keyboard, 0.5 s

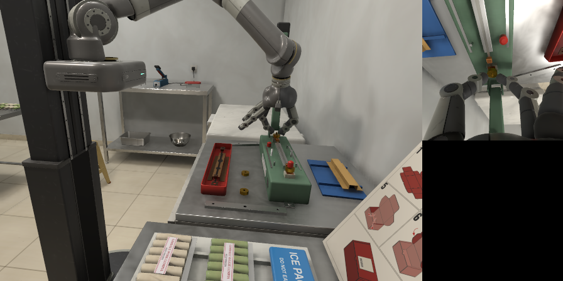R 248 256 923, 10 95 29, -95 0 32, 16, tips 0 -21 175, 30 125 157, 0 18 177, -30 124 158. Base. Camera 366, 1 32 95, 100 -3 0

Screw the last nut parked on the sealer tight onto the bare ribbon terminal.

> d3 f2 q58 x13 thumb 0 4 -1 middle 0 -4 -2 ring 0 -2 2
